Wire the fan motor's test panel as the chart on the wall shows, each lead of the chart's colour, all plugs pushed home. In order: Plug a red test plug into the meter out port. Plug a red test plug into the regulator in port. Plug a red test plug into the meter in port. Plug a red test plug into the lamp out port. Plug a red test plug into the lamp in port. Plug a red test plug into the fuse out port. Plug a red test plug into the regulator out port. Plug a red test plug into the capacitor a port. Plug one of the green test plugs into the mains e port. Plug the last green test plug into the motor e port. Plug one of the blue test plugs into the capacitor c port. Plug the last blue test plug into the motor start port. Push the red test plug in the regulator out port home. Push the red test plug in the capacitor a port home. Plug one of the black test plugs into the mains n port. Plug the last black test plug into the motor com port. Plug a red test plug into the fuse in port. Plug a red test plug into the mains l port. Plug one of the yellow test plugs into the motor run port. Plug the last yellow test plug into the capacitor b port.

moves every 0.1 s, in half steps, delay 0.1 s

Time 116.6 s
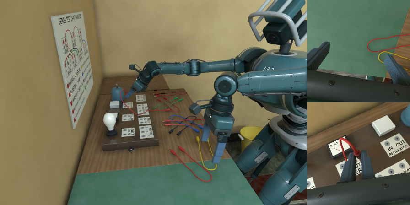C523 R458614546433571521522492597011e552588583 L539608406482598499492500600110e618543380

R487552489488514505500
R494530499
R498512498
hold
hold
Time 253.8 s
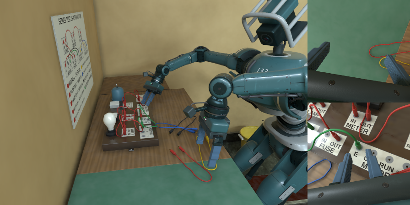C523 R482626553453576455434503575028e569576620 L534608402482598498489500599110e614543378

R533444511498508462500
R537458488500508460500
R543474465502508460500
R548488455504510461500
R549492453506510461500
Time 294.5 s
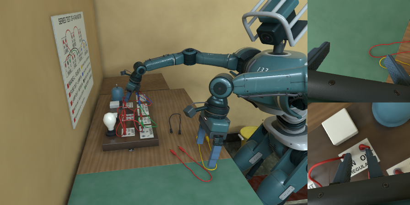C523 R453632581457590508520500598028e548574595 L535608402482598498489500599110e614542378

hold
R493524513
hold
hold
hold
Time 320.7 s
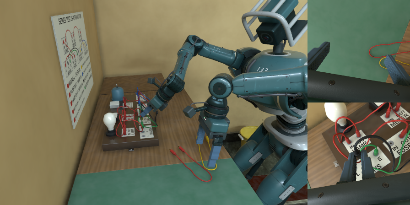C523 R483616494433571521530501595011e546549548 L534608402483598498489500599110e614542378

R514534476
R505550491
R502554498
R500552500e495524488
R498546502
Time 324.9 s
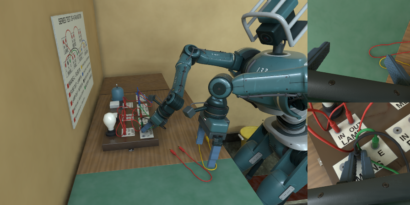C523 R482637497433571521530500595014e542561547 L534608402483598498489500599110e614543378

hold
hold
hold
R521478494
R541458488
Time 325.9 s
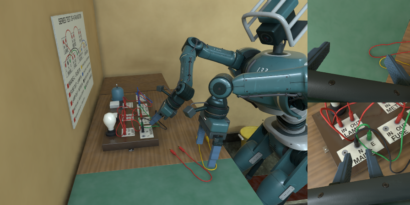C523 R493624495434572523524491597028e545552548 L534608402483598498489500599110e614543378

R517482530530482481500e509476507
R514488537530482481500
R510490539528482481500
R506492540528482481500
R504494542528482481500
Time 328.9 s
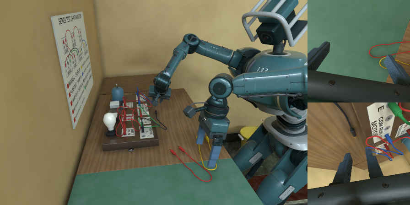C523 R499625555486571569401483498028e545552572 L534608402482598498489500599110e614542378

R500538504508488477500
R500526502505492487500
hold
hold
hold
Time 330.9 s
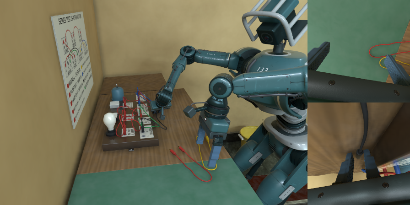C523 R497646568477569569405501468017e544569583 L534608402482598498489500599110e614542378

hold
R498504500
hold
hold
R496482500494500503500
R496464498491502507500
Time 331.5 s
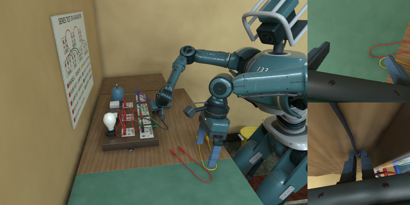C523 R497646568477569569405500468011e544568584 L534608402482598498489500599110e614542378

R494460499482506516500
R494472497476508521500
R490480497470510523500
R487482493470510521500
R487484493470510521500
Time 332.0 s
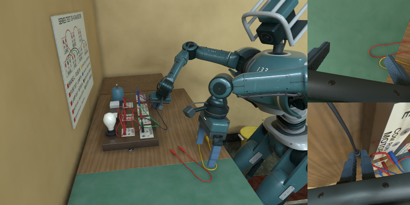C523 R495638567469577555405479477011e548564592 L534608402483598498489500599110e614542378

R485484493468512519500
R485486495468512517500
R485486495468512517500
R485486493466512518500e524500534
R485486493465512516500
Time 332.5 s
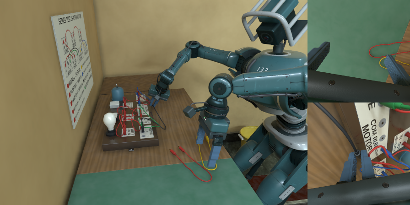C523 R491634565460584536409459496011e554564603 L534608402482598498489500599110e614542378

R483486494465514514500
R483488494465514512500
R483488494465514512500
R485488493465512510500
R485488493465512510500
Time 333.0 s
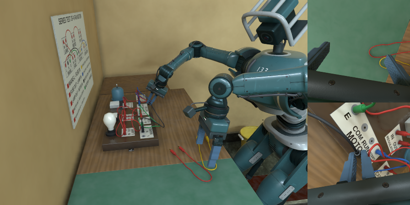C523 R487631563453587514415451521011e560566611 L534608402482598498489500599110e614542378

R483488494465514508500
R483488494464514506500
R483488494464514504500
R481488494462512504500
R481488492462512502500
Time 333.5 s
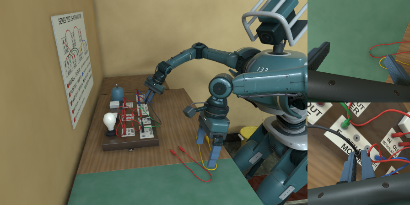C523 R483628562449586492422458546011e565570616 L534608402482598498489500599110e614542378

R483490494464512502500e511508511
R483490494464512500500e513504511
R483490494462512498500
R483490492463512496500
R481492492463510496500
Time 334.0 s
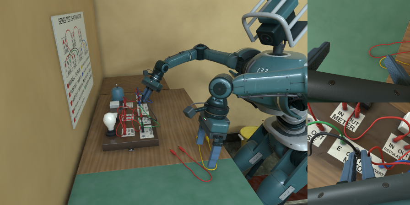C523 R478625560448580470428477566011e568572619 L534608402483598498489500599110e614543378

R483500492463510496500
R488512497469508495500
R494522499477506496500
R498518500488504497500
hold
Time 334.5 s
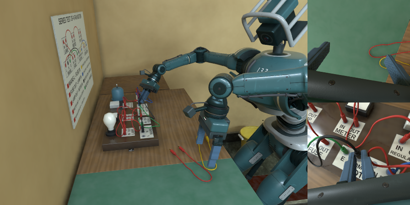C523 R475627558448572454433499574011e568577620 L534608402482598498489500599110e614543378

R500500500
hold
R500500498
R499508494
R501516488
R501520490
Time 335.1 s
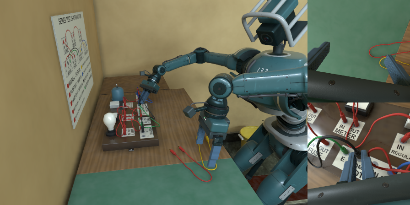C523 R475628558448572453433500574011e568578620 L534608402482598498489500599110e614543378

R500516496
hold
hold
R500500500
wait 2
R502502500
R502506502
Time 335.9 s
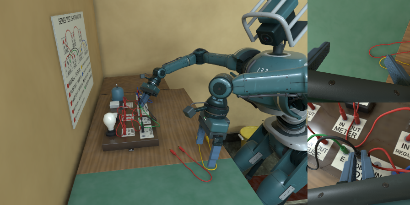C523 R475631557448572453433500574011e567579619 L534608402483598498489500599110e614543378

R500508502
R500510502
R500510500
R500510500
R502508500
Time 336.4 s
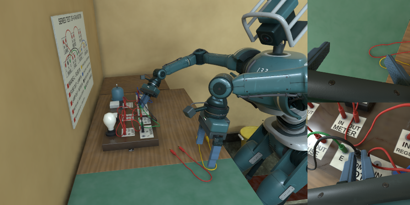C523 R475633557447571453433499574011e568580619 L534608402483598498489500599110e614543378

hold
hold
R502516500
R502526502
R502534502
R502534502
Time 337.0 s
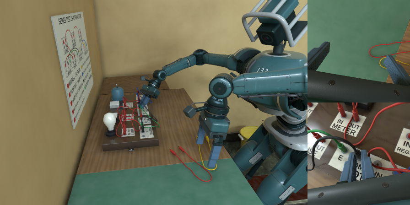C523 R475635557447571453433499574011e568581619 L534608402482598498489500599110e614543378

R502536502
R502538500e491502493
hold
R504528502
R504518502
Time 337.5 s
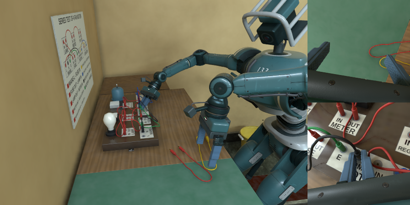C523 R475636557446569453433499574011e567581619 L535608402482598498489500599110e614542378

R504508502
R504502502
R504498500
R504496500
hold
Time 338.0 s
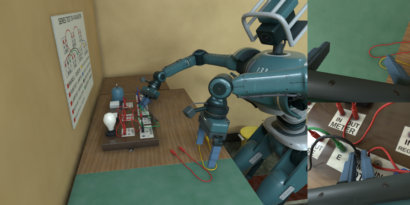C523 R475636557447571453433499574011e567581619 L534608402483598498489500599110e614543378

hold
R504496502500498500517
hold
hold
R500498500
hold
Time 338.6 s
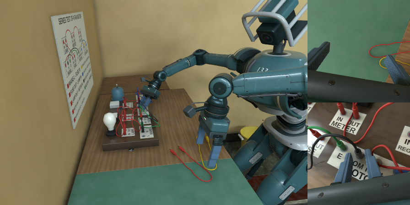C523 R475636557447571453433499574028e568580619 L534608402482598498489500599110e614542378

hold
hold
hold
R516478514
R533456529
R547436543
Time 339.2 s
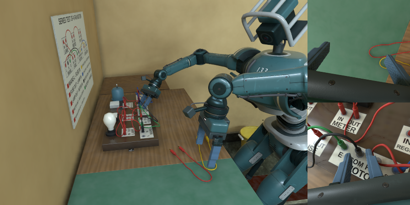C523 R477633559448571453433499574028e569580620 L534608402483598498489500599110e614543378

R557432550500500498500
R568438557
R577452560
R585470562
R589488561
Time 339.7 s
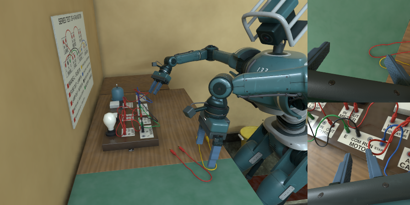C523 R494618573448571453433499574028e587577631 L534608402483598498489500599110e614543378

R591502563
R593512563
R593516561e613516508
R593518561e610524499
R593518561e612522492
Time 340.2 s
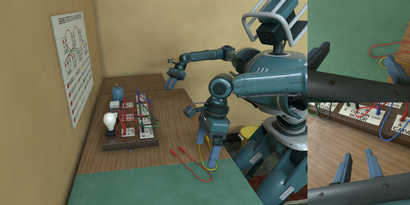C523 R518619589448571453433499574028e615580637 L534608402483598498489500599110e614543378

R593518561e607520483
R593520559
R591518559
R593520561
R593516561
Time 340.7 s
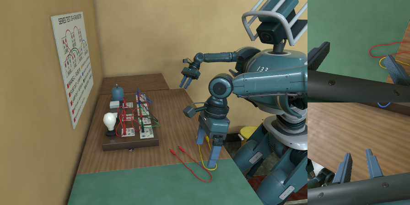C523 R541624604448571453433499574028e643586632 L534608402483598498489500599110e614542378

R591516561e576520458
R591518559e568518457
R586516557e558516458
R580514552
R563514542
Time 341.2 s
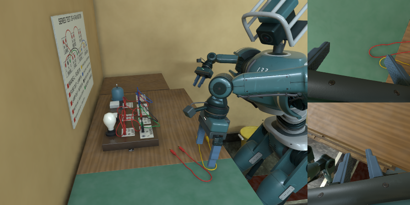C523 R565627620447571453433499574028e663590621 L534608402482598498489500599110e614543378

R545512531
R526506517
hold
hold
hold
hold
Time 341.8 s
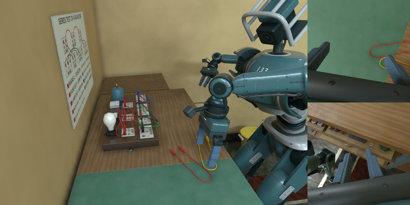C523 R573629625448571453433499574028e668591616 L534608402483598498489500599110e614542378

hold
L500500502502498500500
L500502504504496500500
L503502508508492501500
L505502512514486501500
L506504517520480500500e510504497
L504504522524474500500e510502497
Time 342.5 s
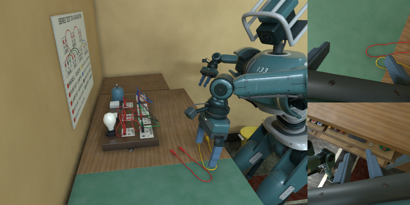C523 R573629625448571453433499574028e668591616 L535608404482598503483494598110e615544378

L505502528530470499500e512506495
L505500532534466496500e513510493
L506498536540460494500e515514490
L502494538544454493500e517516490
L500488540549450491500e521520488
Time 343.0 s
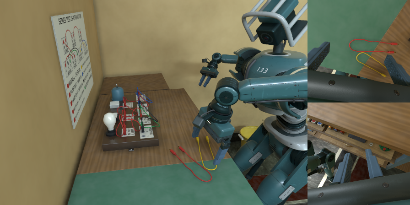C523 R573629625448571453433499574028e668591616 L536609411480595524456470584110e618545376

L498484542555446486500e521522488
L496476543561444484500e523524488
L492470543564440479500e523526488
L486464540570438473500e521528488
L481458534575436466500e521530488
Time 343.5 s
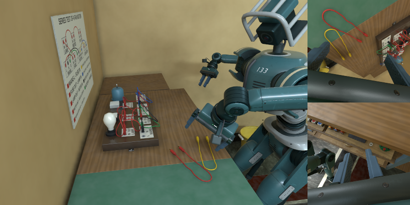C523 R573629625448571453433499574028e668591616 L535604422471578556420448530110e624551373

L478452524582434461500e523534488
L474446517588436457500e523536488
L471446507591438450500e521542488
L465446496597440444500e517542490
L464448484604444439500e519546490
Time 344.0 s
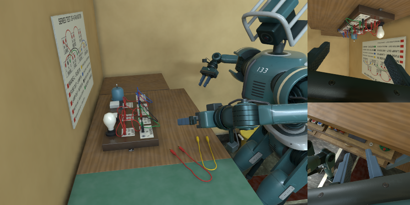C523 R573629625448571453433499574028e668591616 L529591428451540578413490451110e629559370

L461456472612448434500e515548490
L460466464615454430500e509546493
L459478456621460427500
L461494452625464425500
L461510452631470422500
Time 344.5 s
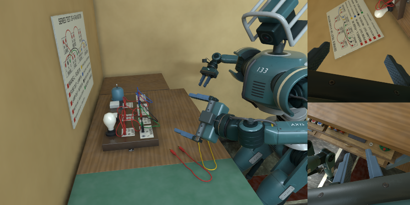C523 R573629625448571453433499574028e668591616 L519581421427501568464585461110e632571368

L463528458634476420500
L466546465636482420500
L469558477634486420500e488558503
L473566491633488422500e486550503
L476568504627490425500e482546504
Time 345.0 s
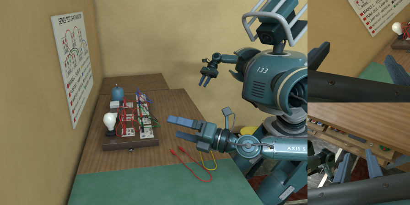C523 R573629625448571453433499574028e668591616 L510590411410493543528567569110e632585368

L479568514617494428500e481546508
L482560522609494430500e477544506
L485556530601494431500e475540509
L488548537594494434500e471534509
L493542545588494435500e467530509
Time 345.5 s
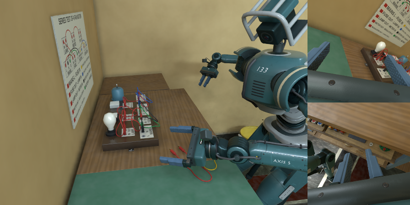C523 R573629625448571453433499574028e668591616 L505606415408513538528454584110e626596370

L497536553584496435500e467524509
L500532558578496436500e465520510
L504524560572494436500
L506518558564494437500
L508512555556494440500
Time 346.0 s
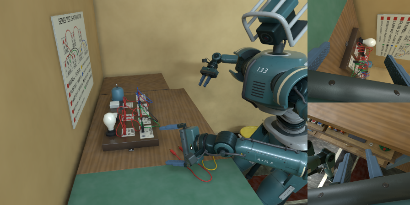C523 R573629625448571453433499574028e668591616 L504616429420532550480406529110e617603372

L507508550548494441500
L507504544540492444500
L508500537535490446500
L508498535531488449500
L507496529525488453500
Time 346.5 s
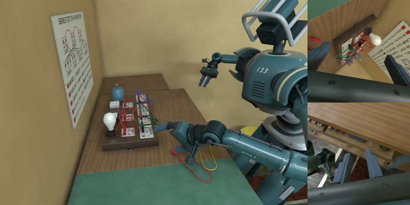C523 R573629625448571453433499574028e668591616 L506617441436547561434426488110e608607376

L507494525522488456500
L508494523518488458500
L510494521514488460500
L510494519512488463500
L510494517510488465500
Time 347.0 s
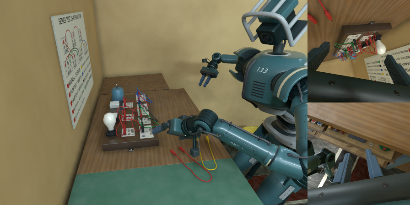C523 R573629625448571453433499574028e668591616 L508616448450558565414461468110e599606379

L510494517507488469500
L507494513505488473500
L507494511505490475500
L507494509504492479500
L507494507502494482500
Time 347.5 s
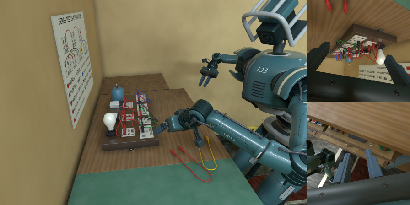C523 R573629625448571453433499574028e668591616 L510615452460565564411488457110e593604381

L507496505501494486500
L505498506501494490500
L502498504501496492500
hold
hold
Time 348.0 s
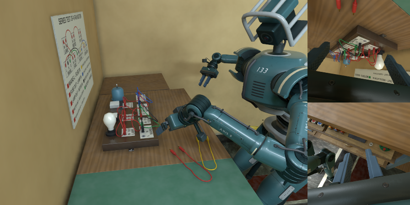C523 R573629625448571453433499574028e668591616 L512614453465569563412499452110e591603382

hold
hold
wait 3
L510524503500500500460
L523550504500500500460
L531568505500500498460
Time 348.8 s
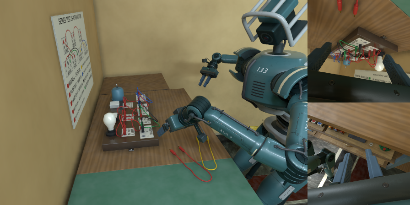C523 R573629625448571453433499574028e668591616 L513617454465569563412500452099e591603382

L531570505500500500460
L523564504500500500460
L512548503500500500460
L504526500500500500460
hold
